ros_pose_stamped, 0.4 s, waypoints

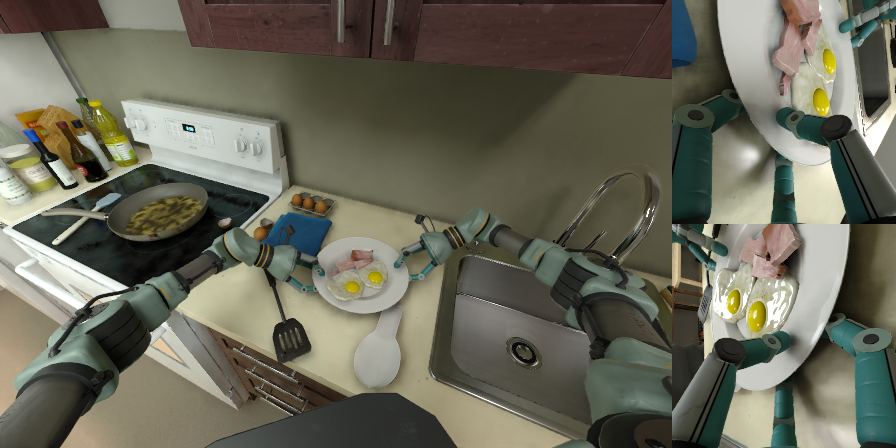R 534 -326 83, 11 83 -54, -8 -54 -84, 25, tips 0 -2 144, 26 15 147, -26 15 147. L 564 -106 84, -11 -83 -54, -8 -54 84, 24, tips 0 1 144, 26 -15 146, -26 -15 147. Base. Head -15 40. Camera 108 -25 652, 74 -20 -65, -27 -96 0
right_pose: {position: {x: 0.5336, y: -0.3264, z: 0.0828}, orientation: {x: -0.877, y: 0.061, z: -0.032, w: 0.476}}
right_gripper: {position: 0.0249}
right_thumb: {thumb_x: 0.0000, thumb_y: -0.0018, thumb_z: 0.1439}
right_index: {index_x: 0.0258, index_y: 0.0148, index_z: 0.1467}
right_middle: {middle_x: -0.0258, middle_y: 0.0149, middle_z: 0.1466}
left_pose: {position: {x: 0.5644, y: -0.1065, z: 0.0837}, orientation: {x: 0.876, y: -0.062, z: -0.032, w: 0.478}}
left_gripper: {position: 0.0244}
left_thumb: {thumb_x: 0.0000, thumb_y: 0.0008, thumb_z: 0.1441}
left_index: {index_x: 0.0256, index_y: -0.0151, index_z: 0.1462}
left_middle: {middle_x: -0.0260, middle_y: -0.0150, middle_z: 0.1467}
base: {forward: 0.0000, left: 0.0000, turn_left: 0.000}
head: {pan: -0.270, tilt: 0.698}

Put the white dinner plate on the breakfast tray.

right_pose: {position: {x: 0.5335, y: -0.3267, z: 0.0919}, orientation: {x: -0.877, y: 0.061, z: -0.032, w: 0.475}}
right_thumb: {thumb_x: 0.0000, thumb_y: -0.0019, thumb_z: 0.1428}
right_index: {index_x: 0.0254, index_y: 0.0144, index_z: 0.1466}
right_middle: {middle_x: -0.0264, middle_y: 0.0150, middle_z: 0.1465}
left_pose: {position: {x: 0.5649, y: -0.1060, z: 0.0932}, orientation: {x: 0.876, y: -0.061, z: -0.032, w: 0.477}}
left_gripper: {position: 0.0251}
left_thumb: {thumb_x: 0.0000, thumb_y: -0.0014, thumb_z: 0.1428}
left_index: {index_x: 0.0257, index_y: -0.0150, index_z: 0.1462}
left_middle: {middle_x: -0.0260, middle_y: -0.0149, middle_z: 0.1464}
base: {forward: 0.0000, left: 0.0002, turn_left: 0.000}
head: {pan: -0.270, tilt: 0.696}
